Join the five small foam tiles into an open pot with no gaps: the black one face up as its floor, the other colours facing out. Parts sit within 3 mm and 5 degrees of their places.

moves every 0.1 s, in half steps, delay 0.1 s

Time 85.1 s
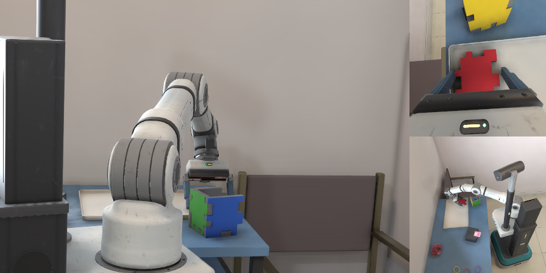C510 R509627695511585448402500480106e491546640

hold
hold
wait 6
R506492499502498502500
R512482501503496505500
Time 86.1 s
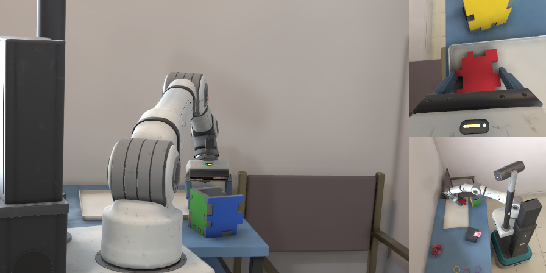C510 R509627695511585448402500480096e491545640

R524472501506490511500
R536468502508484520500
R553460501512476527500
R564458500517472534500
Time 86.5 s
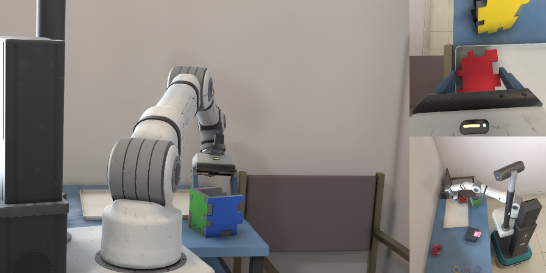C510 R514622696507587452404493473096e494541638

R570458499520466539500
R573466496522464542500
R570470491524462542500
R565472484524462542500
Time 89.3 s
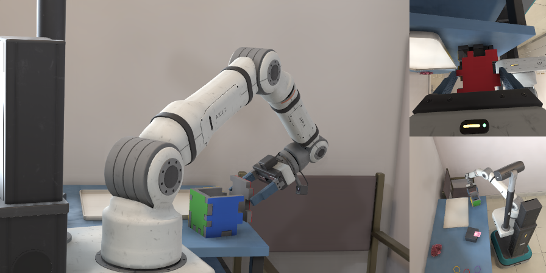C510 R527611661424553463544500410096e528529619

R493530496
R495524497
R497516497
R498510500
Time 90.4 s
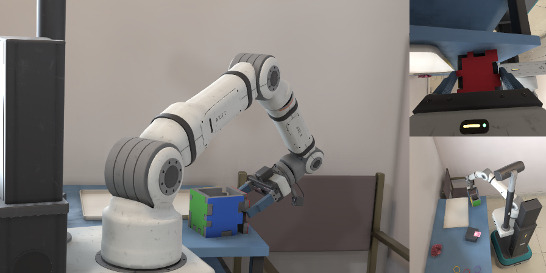C510 R525617660424553462545500411096e528532620

hold
hold
hold
hold
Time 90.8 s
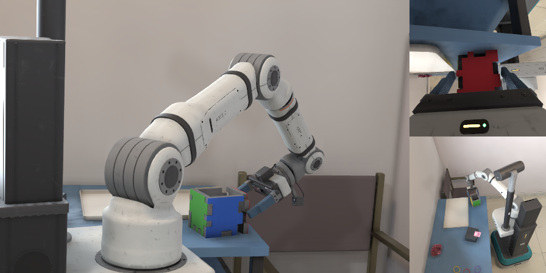C510 R525617660424553462545501411105e528532620

R504500501
R509500504
R517502508501500496500
R520506511502500492460
R519512508505500487460
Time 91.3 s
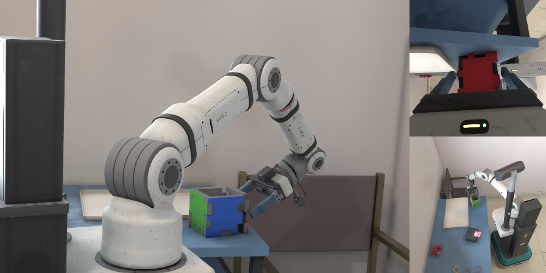C510 R527617661424554463545501411105e529533620

R517518508509500479460
R509520504512500472460
R503524503516500467460
R502526500518500465460
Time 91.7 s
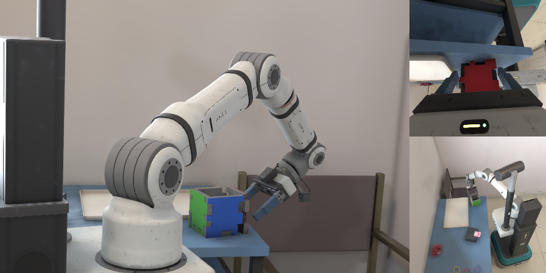C510 R531622663434568467545500411081e526527619

R502526500516500465468
R500520500513500470500
R497514497511500476500
R493508494507500485500
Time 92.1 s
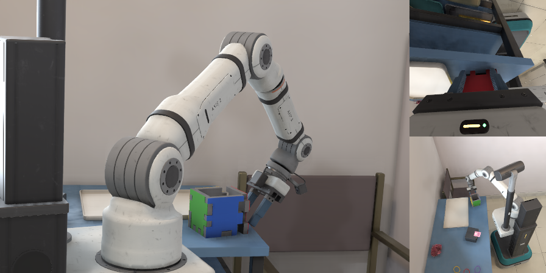C510 R531626663449582474544499410050e522520617

R487504493504500493500
R485502495
R483500492
R483500492
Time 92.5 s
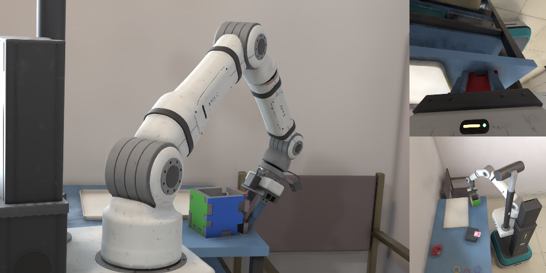C510 R528628662455587478544500410045e519515615

R483500492
R485498493
R487498493
R491500496
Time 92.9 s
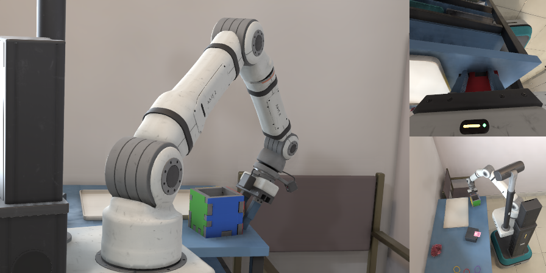C510 R525627660455587478544500410045e517513614

R495500497
hold
R498500500
hold
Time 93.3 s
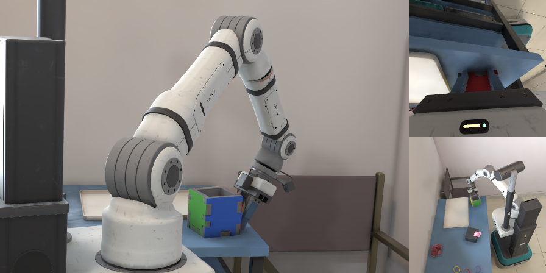C510 R524628660455587478544500410045e517513614

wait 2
R506494501
R511488505500500500540
R515480507500500500540
R515470507500500500540
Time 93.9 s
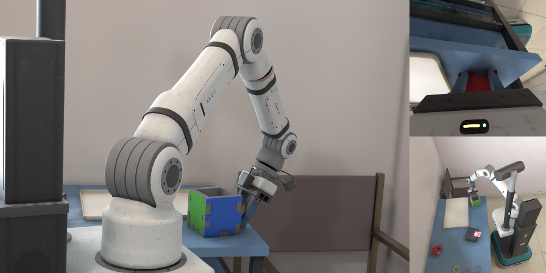C510 R525626660455587478544500410045e517513614

R511462506500500500540
R507460504500500500540
R504468501500500500539
R502478500
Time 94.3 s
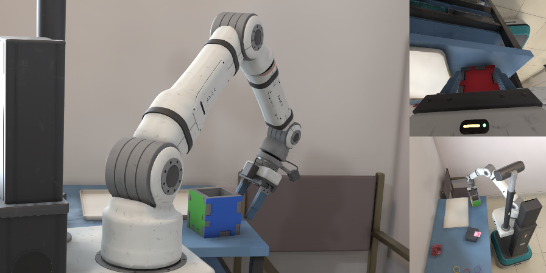C510 R527620661455587478544500410080e517510612

hold
R500496500
hold
hold
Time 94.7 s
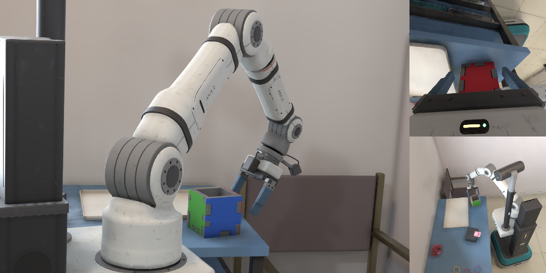C510 R528617661455587478544500410110e517509611

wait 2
R494500499
R487500495
R474498490
R463498484500502500500
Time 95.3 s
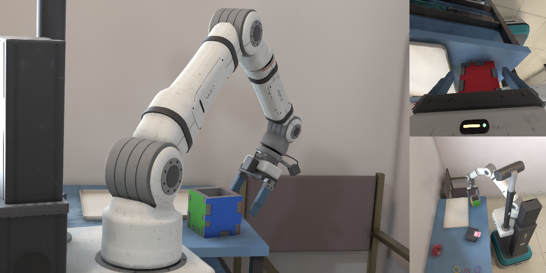C510 R526617661455587478544500410110e515508611

R453498479
R450500477
R448500476
R452498477
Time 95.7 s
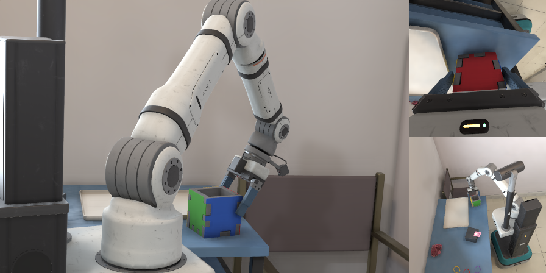C510 R518617657455587478544500410110e512504609

R463498484
R476500489
R489500494
hold
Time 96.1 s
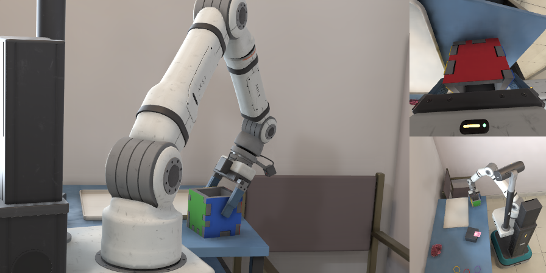C510 R510617653455587478544500410110e508500607

R498498500
hold
R500500500500500500487
R500500500
hold
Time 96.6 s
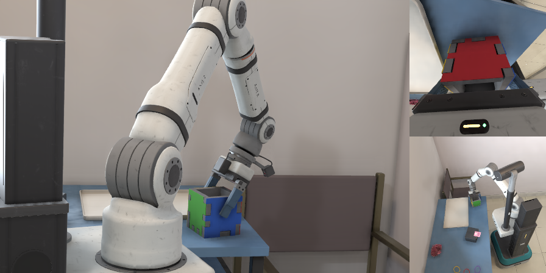C510 R509617653455587478544500410107e507500607

hold
hold
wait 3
R500500500500500500513
hold
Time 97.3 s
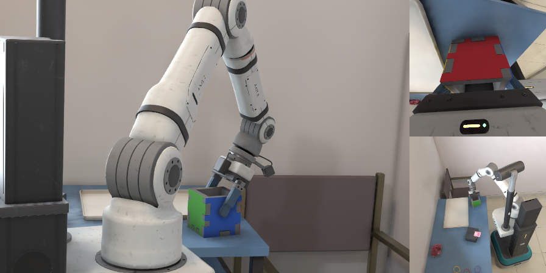C510 R509617653455587478544500410097e507500607

hold
hold
R502494500
R505488503
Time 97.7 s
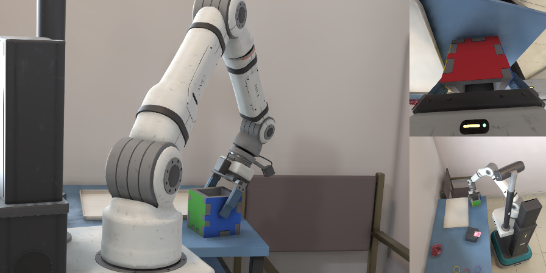C510 R509617653455587478544500410110e507500607

R513474507
R522460511
R528446512
R534438514
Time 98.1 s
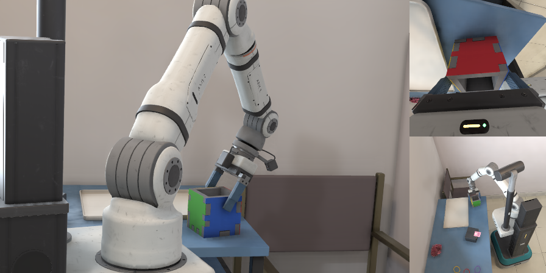C510 R512612654455587478544500410110e507499606

R537432516502500502500
R539428519
R539428517
R537428516
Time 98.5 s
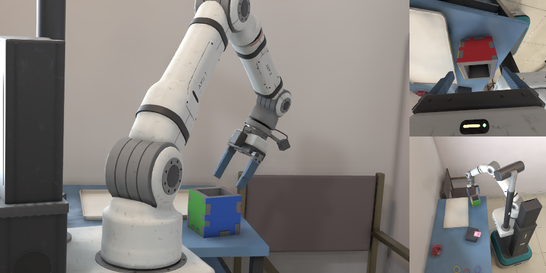C510 R519598658454586479544501410110e509496602

R531438515
R522454511
R513476505
R506490501
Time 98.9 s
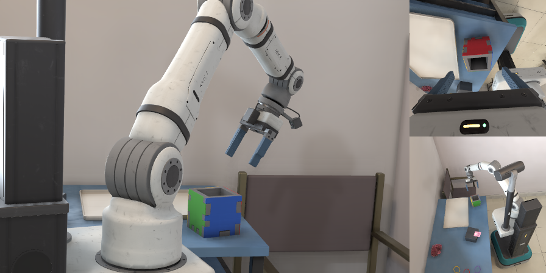C510 R526585661454586479544501410110e510496601

hold
hold
hold
hold
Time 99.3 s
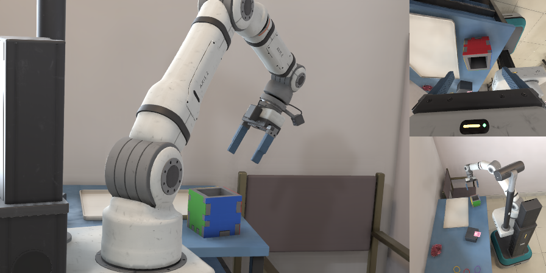C510 R526584661454586479544501410110e510496601

hold
hold
hold
hold
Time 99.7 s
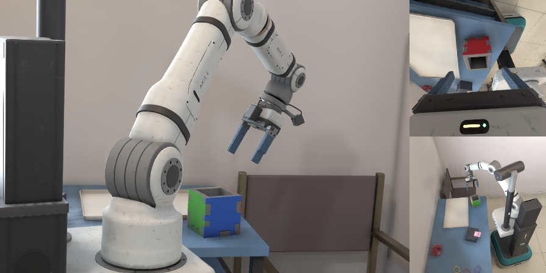C510 R526584661454586479544501410110e510496601

hold
hold
hold
hold
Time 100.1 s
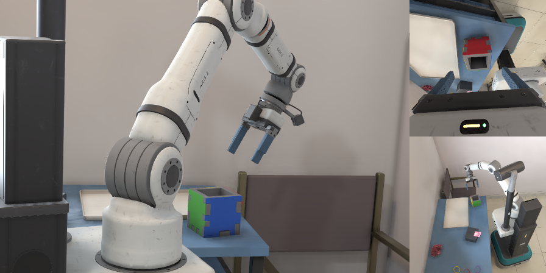C510 R526584661454586479544501410110e510496601

done
